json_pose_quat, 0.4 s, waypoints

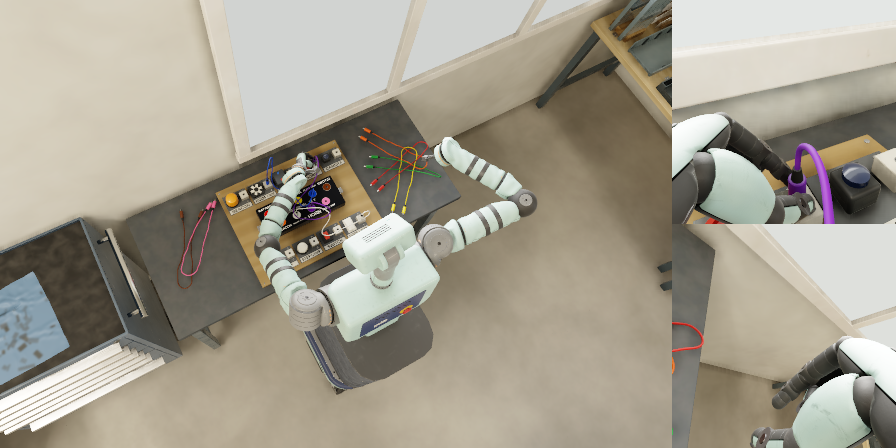R 358 -501 1061, -17 -19 -97, 77 -64 0, 11, tips 13 23 104, 13 55 105, 5 37 63. L 631 -93 875, -3 -67 -74, -100 4 1, 3, tips 15 -29 104, 13 -52 106, 5 -38 53. Base. Camera -151 380 2694, 26 -22 -94, -47 -88 7
{"right": {"position": [0.358, -0.501, 1.061], "rotation": [0.053, 0.899, 0.419, -0.118], "gripper": 0.011, "thumb": [0.013, 0.023, 0.104], "index": [0.013, 0.055, 0.105], "middle": [0.005, 0.037, 0.063]}, "left": {"position": [0.631, -0.093, 0.875], "rotation": [0.260, 0.648, -0.672, 0.246], "gripper": 0.003, "thumb": [0.015, -0.029, 0.104], "index": [0.013, -0.052, 0.106], "middle": [0.005, -0.038, 0.053]}, "base": [0.000, 0.000, 0.000]}

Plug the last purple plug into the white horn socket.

{"right": {"index": [0.013, 0.056, 0.106]}, "left": {"position": [0.631, -0.093, 0.876], "gripper": 0.009, "thumb": [0.015, -0.026, 0.104], "index": [0.014, -0.055, 0.106]}}
